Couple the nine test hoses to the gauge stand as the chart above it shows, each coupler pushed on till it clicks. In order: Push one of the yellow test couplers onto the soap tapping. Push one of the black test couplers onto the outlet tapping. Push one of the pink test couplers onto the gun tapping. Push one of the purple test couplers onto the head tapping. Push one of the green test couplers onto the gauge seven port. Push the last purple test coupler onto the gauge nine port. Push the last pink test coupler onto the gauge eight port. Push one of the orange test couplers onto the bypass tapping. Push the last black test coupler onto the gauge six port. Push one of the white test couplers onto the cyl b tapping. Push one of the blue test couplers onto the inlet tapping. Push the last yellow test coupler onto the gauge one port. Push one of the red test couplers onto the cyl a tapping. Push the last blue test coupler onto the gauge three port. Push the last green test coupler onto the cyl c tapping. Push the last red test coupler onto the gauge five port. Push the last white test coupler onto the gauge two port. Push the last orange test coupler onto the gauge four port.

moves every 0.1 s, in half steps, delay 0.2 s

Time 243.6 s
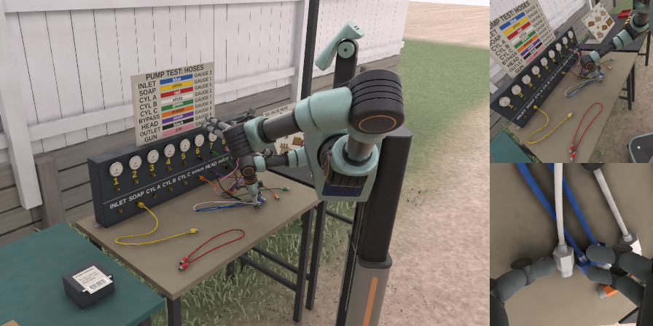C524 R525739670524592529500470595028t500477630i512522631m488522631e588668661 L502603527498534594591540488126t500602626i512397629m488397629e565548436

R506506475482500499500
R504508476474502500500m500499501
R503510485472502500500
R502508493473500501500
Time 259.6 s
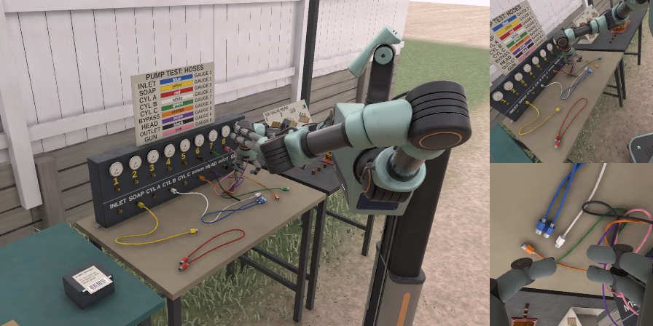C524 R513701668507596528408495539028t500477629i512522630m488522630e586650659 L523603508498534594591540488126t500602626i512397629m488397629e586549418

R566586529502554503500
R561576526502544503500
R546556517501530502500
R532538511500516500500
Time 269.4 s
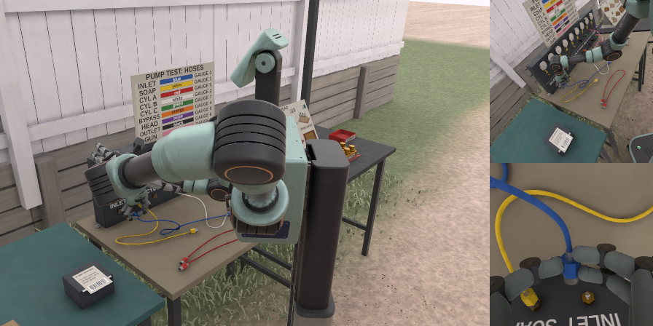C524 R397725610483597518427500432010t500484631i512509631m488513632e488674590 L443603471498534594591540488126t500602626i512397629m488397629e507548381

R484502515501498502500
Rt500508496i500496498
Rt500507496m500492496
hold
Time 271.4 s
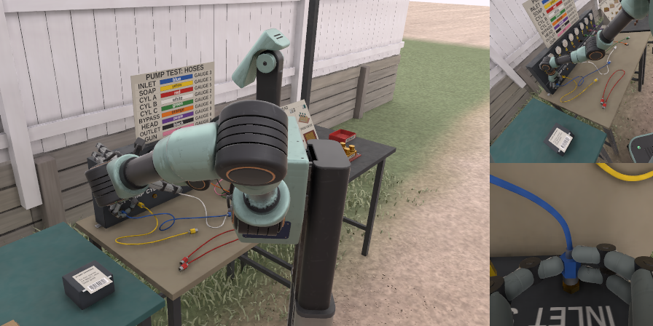C524 R384728619486598513435500424010t500484630i512509630m488513632e468663588 L444603470498534594591540488126t500602626i512397629m488397629e507548381

Rt500510494i500494497m500490495
R493496508t500511494
R500496503
R504496499
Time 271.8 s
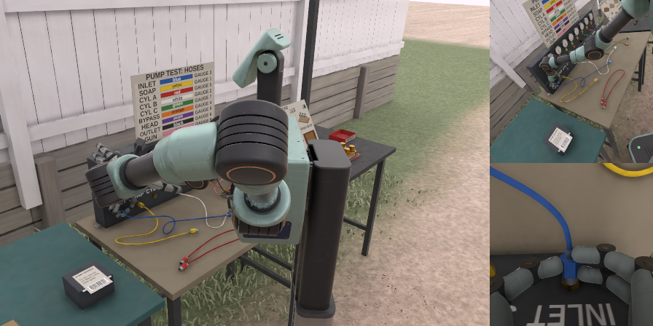C524 R383728620486598513435500424010t500484630i512509630m488513632e466661588 L444603470498534594591540488126t500602626i512397629m488397629e507548381

R509496495
hold
Rt500509495i500495498m500491496
Rm500491495
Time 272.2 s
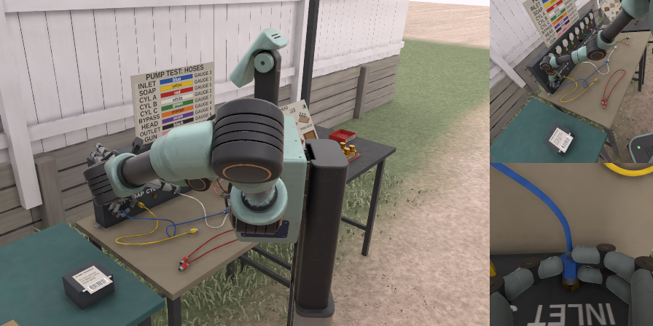C524 R383727620485598513435500424010t500484631i512509630m488513632e469663589 L442603472498534594591539488126t500602626i512397629m488397629e507548381

Ri500495497
hold
R503496498m500491495
hold
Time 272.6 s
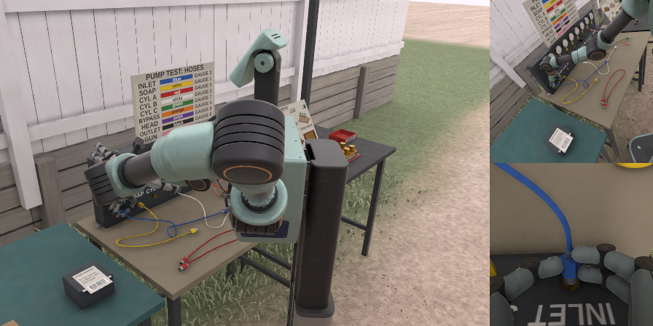C524 R384727619485598513435500424010t500484631i512509630m488513632e469664589 L443603471498534594591540488126t500602626i512397629m488397629e507549381

hold
hold
R503496498
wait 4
Rt500507496i500497498m500493496
Rt500501498i500504499m500500497
Rt500495498i500511500m500507498
Rt500493500i500512501m500509499
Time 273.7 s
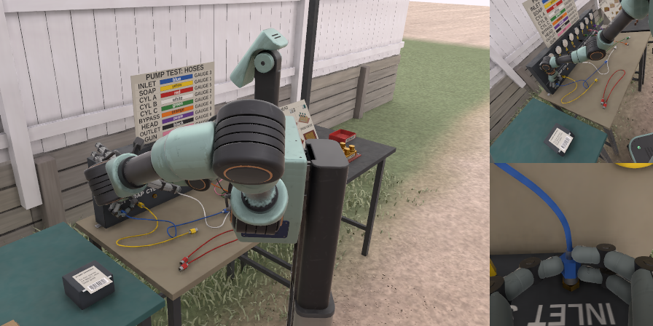C524 R384727619485598513435500424010t500484631i512509630m488513632e469663589 L443603471498534594591540488126t500602626i512397629m488397629e507549381

Rt500493500i500510501m500508500
Rt500496500m500504500
R501500502t500499500i500502500
hold
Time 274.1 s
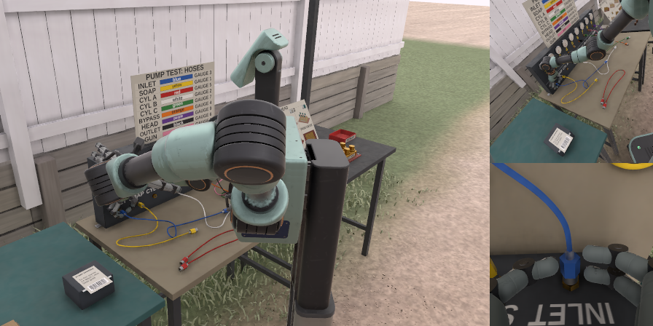C524 R384727619485598513435500424026t500478630i512520631m488521631e469663589 L443603471498534594591540488126t500602626i512397629m488397629e507549381

hold
hold
hold
R517486489
R532472480498502501500
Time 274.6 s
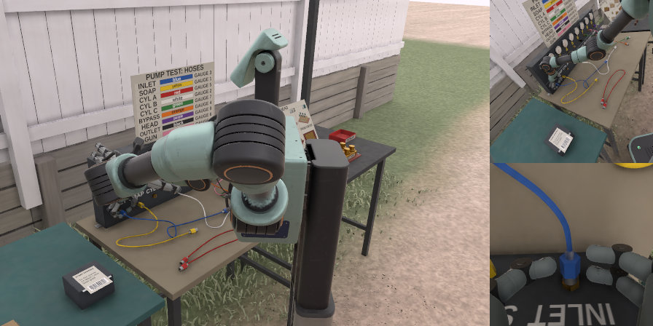C524 R383727619485598513435500424028t500477630i512522631m488522631e469663589 L443603471498534594591540488126t500602626i512397629m488397629e507548381

R556458474498516501500
R574448472498532501500
R589460478498550501500
R594482487500564503500
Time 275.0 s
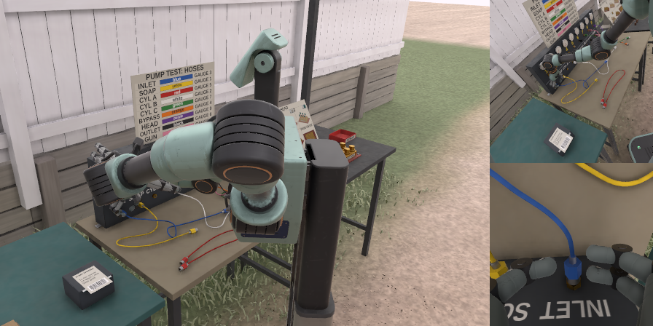C524 R389722616485598513432499427028t500477630i512522631m488522631e477668591 L443603471498534594591539488126t500602626i512397629m488397629e507549381

R591498492500570503500
R583506492498572501500
R577510495498574501500
R575514494501574502500
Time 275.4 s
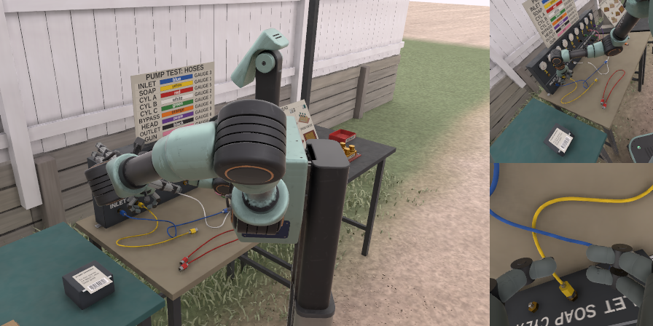C524 R409717612489598519407497462028t500477630i512522631m488522631e494672597 L443603471498534594591540488126t500602626i512397629m488397629e507548381

R575514494501574502500
R576516493501574502500
R577516495501572502500
R579518493503572500500
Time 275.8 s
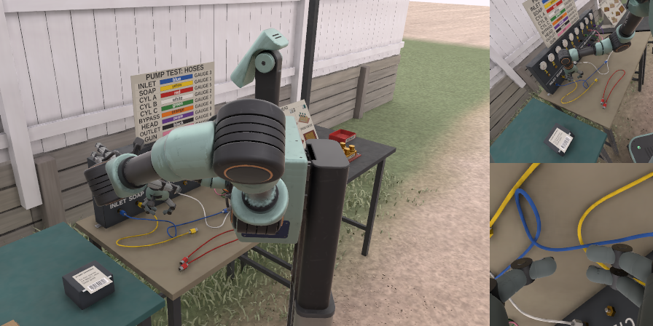C524 R425720611499597523401496516028t500477630i512522631m488522631e505672600 L443603471498534594591539488126t500602626i512397629m488397629e507548381

R586520493503570500500
R588520492501562502500
R577516495500546500500
R555510495500528500500
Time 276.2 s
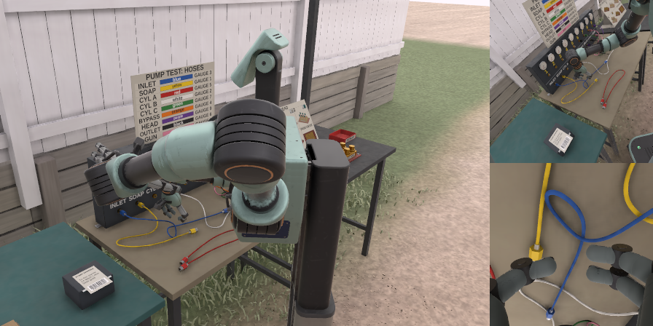C524 R442724609510597522423494563028t500477630i512522631m488522631e515670605 L443603471498534594591540488126t500602626i512397629m488397629e507548381

R532506498502514499500
hold
R502498499
hold
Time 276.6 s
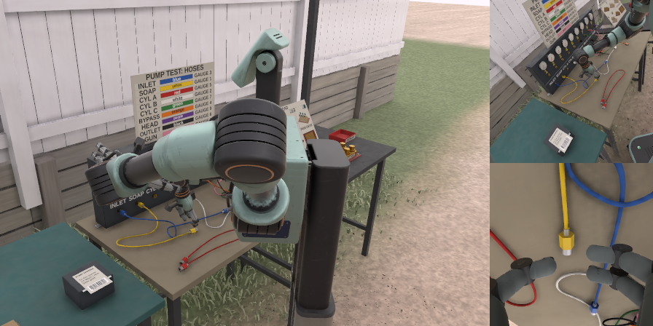C524 R455727608515597520440493580028t500477630i512522631m488522631e524665610 L443603471498534594591540488126t500602626i512397629m488397629e507548381

hold
R504506502498502501500
R507516505
R509530505500504500500
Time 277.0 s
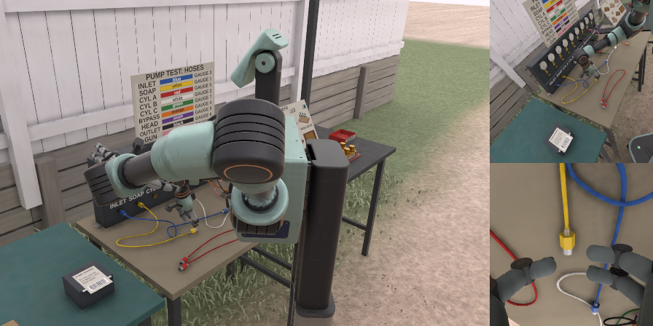C524 R454727608515597520440493580028t500477630i512522631m488522631e524665610 L443603471498534594591539488126t500602626i512397629m488397629e507548381

R509540505500506500500
R507542502
R504540502
R503530500
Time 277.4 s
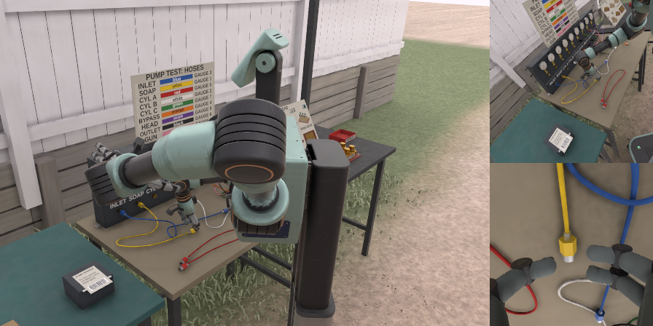C524 R456733609516597519443494582028t500477630i512522631m488522631e525667608 L443603471498534594591540488126t500602626i512397629m488397629e507548381

R502520499
R500510500
hold
hold
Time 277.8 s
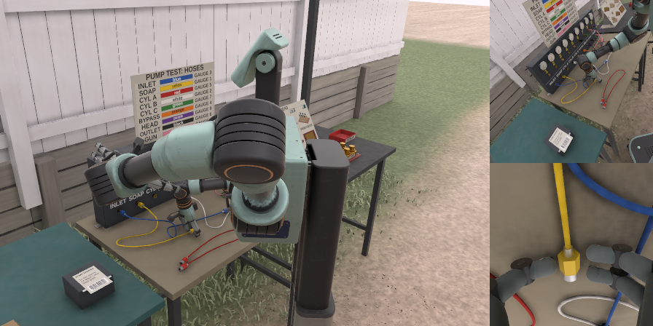C524 R456740610516597519443494582028t500477630i512522631m488522631e525670603 L443603471498534594591540488126t500602626i512397629m488397629e507548381

Rt500504500i500497500m500497500
Rt500506500i500495500m500495500
Rm500495500
Ri500495500m500495500
Rt500499500i500495501m500495500
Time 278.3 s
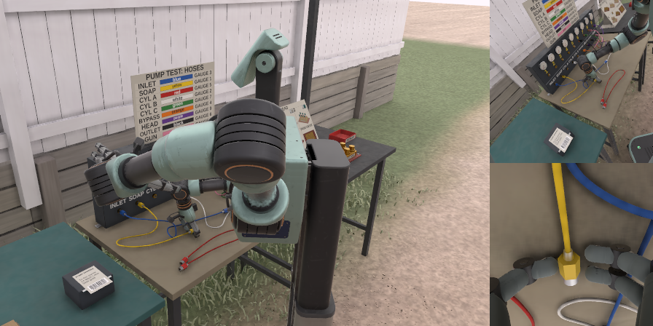C524 R456741610516597519443493582023t500480630i512520630m488520631e525670603 L443603471498534594591540488126t500602626i512397629m488397629e507548381

Rt500498499i500500501m500500499
Rt500504497i500497499m500497498
Rt500511494i500494496m500493496
Rt500515492i500490494m500489495
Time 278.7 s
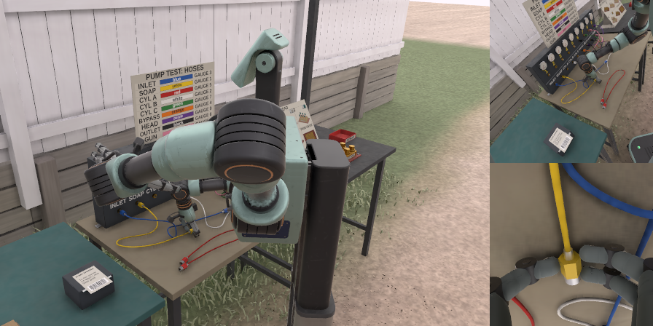C524 R456741610516597519443493582019t500480630i512516631m488516631e525670603 L443603471498534594591540488126t500602626i512397629m488397629e507548381

Rt500512493i500490494
Rt500513493i500488494m500488494
Rt500511494m500489495
Rt500508497i500491496m500492497
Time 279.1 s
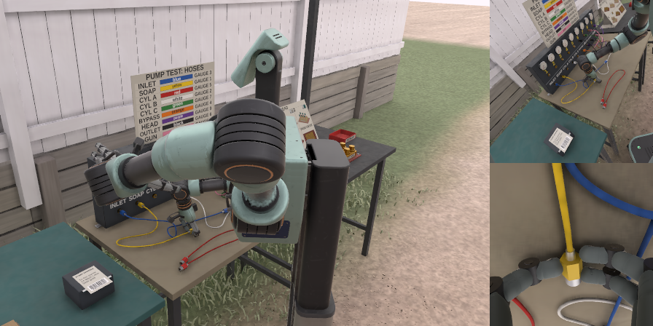C524 R456741610516597519443493582014t500484628i512515630m488515630e525670603 L443603471498534594591540488126t500602626i512397629m488397629e507548381

R502496499
R500480500
R497460500
R482436499500486500500
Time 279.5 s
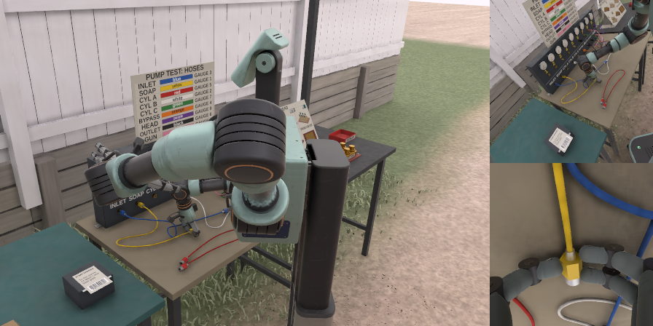C524 R456741609516597519443493582015t500484629i512515630m488515630e525670603 L443603471498534594591540488126t500602626i512397629m488397629e507548381

R460422498500468500500
R439428497497452500500
R425442496496440498500
R423454497499436498500
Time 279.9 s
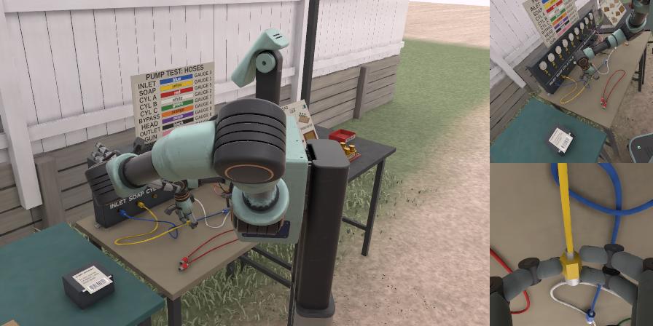C524 R452729609513597521434493575015t500484629i512515630m488515630e522667608 L443603471498534594591540488126t500602626i512397629m488397629e507548381

R426460497499432498500
R435464498499432498500
R436464497499432498500
R436464497499434498500t500510494i500490494m500491495
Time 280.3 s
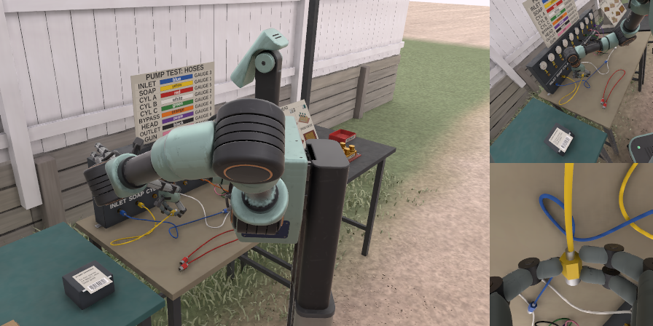C524 R435719609505597523408496538015t500484629i512515630m488515630e511670604 L443603471498534594591539488126t500602626i512397629m488397629e507548381

R436464497499434498500t500509496i500491495m500492496
R436464497499434498500
R433464497500432497500
R426462500502432499500
